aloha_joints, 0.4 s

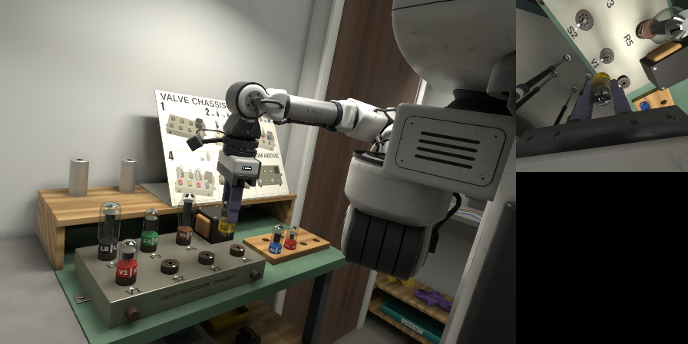R joints 78 110 -68 137 -60 90 5, 534 -12 164, 0 0 -100, 85 -53 0, 29. Torso joints 616. Base. Camera 142 474 385, 56 -80 -20, -79 -59 16
[1.356, 1.920, -1.181, 2.389, -1.054, 1.565, 0.085, 0.26, 0.616, 0.000, 0.000, 0.000]

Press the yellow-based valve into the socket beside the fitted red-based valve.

[1.019, 1.919, -1.286, 2.269, -1.127, 1.543, 0.030, 0.00, 0.616, 0.000, 0.000, 0.000]
